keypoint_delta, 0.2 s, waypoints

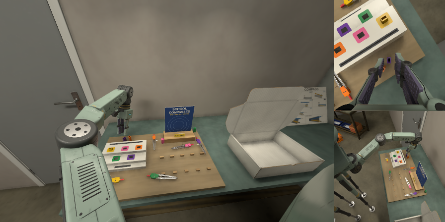R -269 458 527, -14 95 -29, -90 0 44, 26. Base. Camera 563, 0 51 86, 100 0 0

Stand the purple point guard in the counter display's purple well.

R500508500500500500500500500 B500500500
